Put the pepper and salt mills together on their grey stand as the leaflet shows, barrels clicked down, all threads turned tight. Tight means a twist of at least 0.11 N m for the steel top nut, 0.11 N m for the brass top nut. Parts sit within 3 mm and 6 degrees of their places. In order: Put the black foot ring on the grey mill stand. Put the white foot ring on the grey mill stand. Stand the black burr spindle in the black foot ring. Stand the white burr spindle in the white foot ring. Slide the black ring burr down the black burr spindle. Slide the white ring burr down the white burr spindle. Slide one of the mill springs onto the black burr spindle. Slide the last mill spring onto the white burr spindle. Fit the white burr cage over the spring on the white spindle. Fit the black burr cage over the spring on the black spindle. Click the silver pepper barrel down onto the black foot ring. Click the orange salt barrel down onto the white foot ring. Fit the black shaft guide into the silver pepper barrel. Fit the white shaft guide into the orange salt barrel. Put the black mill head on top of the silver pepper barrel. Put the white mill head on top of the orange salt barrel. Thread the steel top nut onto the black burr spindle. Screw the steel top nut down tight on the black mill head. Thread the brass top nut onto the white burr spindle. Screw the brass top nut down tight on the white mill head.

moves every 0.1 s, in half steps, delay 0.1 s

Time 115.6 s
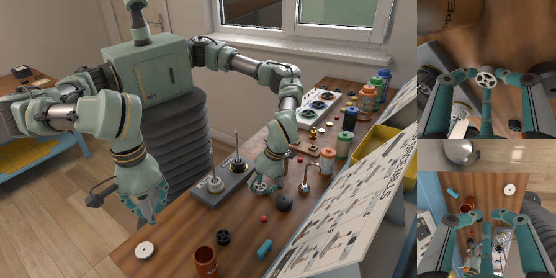C534 R456611348501600500467500594019t500482646i515509646m485509647e394561381 L524665416476596514583527451038t500526646i523486647m476486647e553599477

L498466502
L494436502
L486406502
L472384501
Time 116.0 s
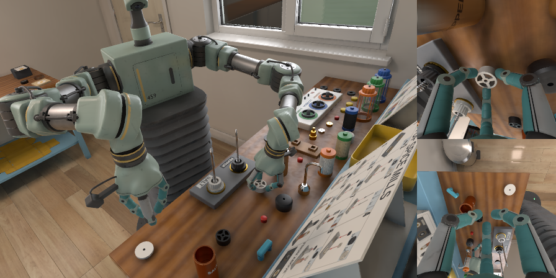C534 R456611348501600500467500594019t500482646i515509646m485509647e394561381 L523661416476596514583528451038t500526646i523487647m476487647e553597477

L458374503
L444374503
L432378503
L422384502e477446470
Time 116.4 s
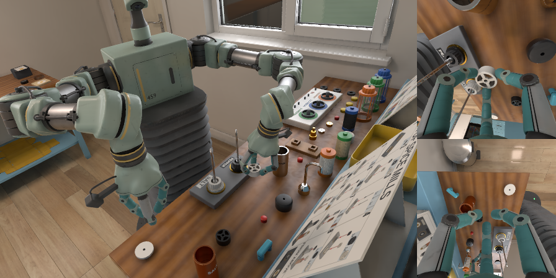C534 R456611348501600500467500595019t500482646i515509646m485509647e394561381 L518642416476596514583527451038t500526646i523487647m476487647e553586475

L414390502
L408396502
L404400502
L404408502
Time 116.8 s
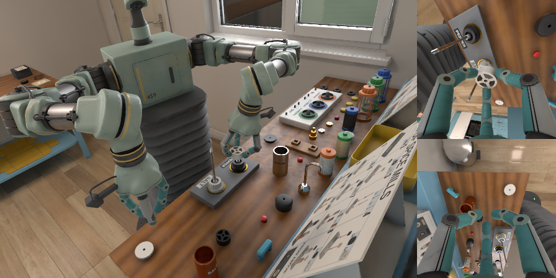C534 R456611348501600500467500594019t500482646i515509646m485509647e394561381 L505624416476596514583527451038t500526646i523487647m476487647e549577471

R500498504 L406420502
L420444502
L440474503
L462500503
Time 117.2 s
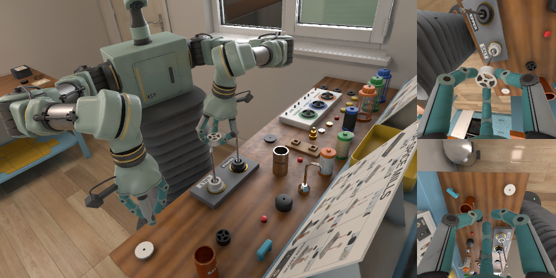C534 R456611348501600500467500595019t500482646i515509646m485509647e394561381 L489611416476596514583527451038t500526646i523487647m476487647e542569464

L480512504
L492512504
hold
hold
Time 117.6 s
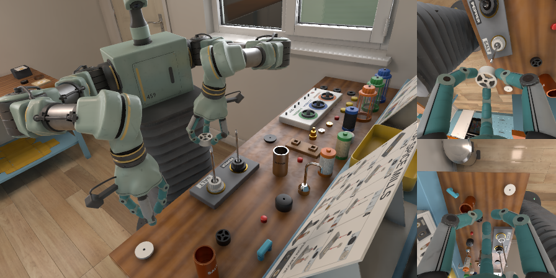C534 R456611348501600500467500594019t500482646i515509646m485509647e394561381 L484611416476596514583528451038t500526646i523487647m476487647e540571462

hold
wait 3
Lt500492497m512505495
hold
hold
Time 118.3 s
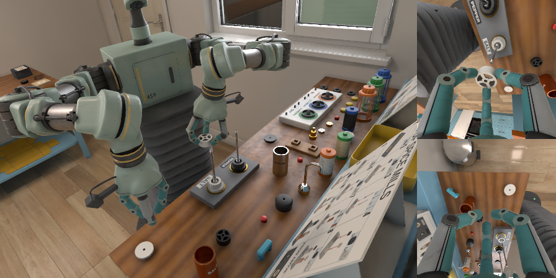C534 R456611348501600500467500595019t500482646i515509646m485509647e394561381 L484612416476596514583528451038t500526646i523487647m476487646e540571462

L510512508498500498500
L520524510496500498500
L522536512
L516538510
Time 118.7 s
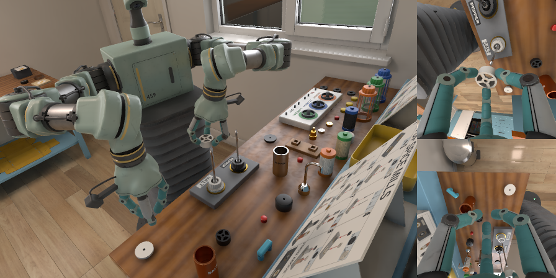C534 R456611348501600500467500595019t500482646i515509646m485509647e394561381 L485614416477596513583527451037t500526646i523487647m477486646e541572463

L508538508
L502534504
L500530502500500498500
L500522502
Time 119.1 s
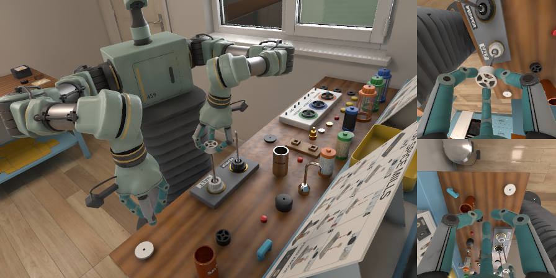C534 R456611348501600500467500595019t500482646i515509646m485509647e394561381 L488620417477596512583526450037t500526646i523487647m477486646e544576464

L500514504
L500506504
Li488505495m511506496
hold
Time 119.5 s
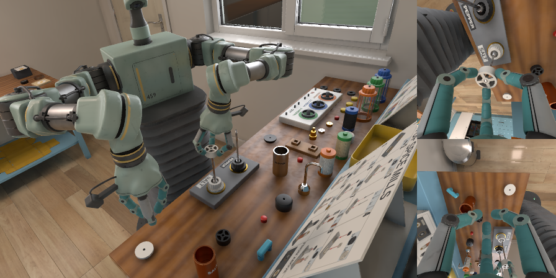C534 R456611348501600500467500594019t500482646i515509646m485509647e394561381 L488623417478597513583526450037t500526646i523487647m477486646e544578464

hold
L500516502502500502500
L500538502506502506500
L502566502514502516500
